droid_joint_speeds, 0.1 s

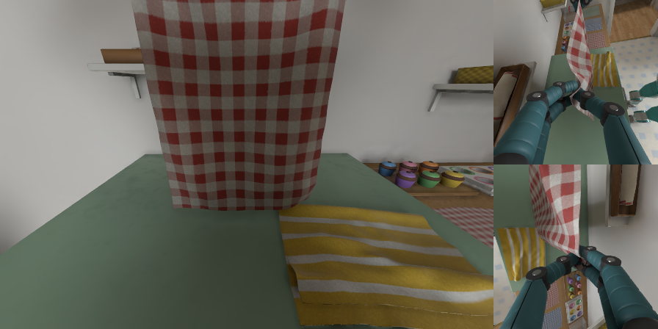R joints 129 66 -82 98 104 -81 60, 490 -125 1279, 49 14 -86, 87 0 50, 0, tips 0 -4 144, 12 3 148, -12 0 147. L joints 104 75 -66 89 136 -69 35, 491 130 1274, 18 -74 -65, -96 0 -27, 0, tips 0 4 145, 12 -5 147, -12 -4 147. Torso joints 487. Base. Head 0 26. Camera 200 0 1076, 90 0 -43, 0 -100 0

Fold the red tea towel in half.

[0.03, -0.03, 0.00, 0.02, 0.00, -0.02, 0.04, 1.00, 0.000, 0.000, 0.000, 0.000, 0.000, 0.000, 0.000, 0.000, 0.000, -0.02, 0.06, 0.02, 0.04, 0.02, 0.00, -0.02, 1.00, 0.000, 0.000, 0.000, 0.000, 0.000, 0.000, 0.000, 0.000, 0.000, 0.000, -0.011, 0.017, 0.00, 0.00, 0.00]
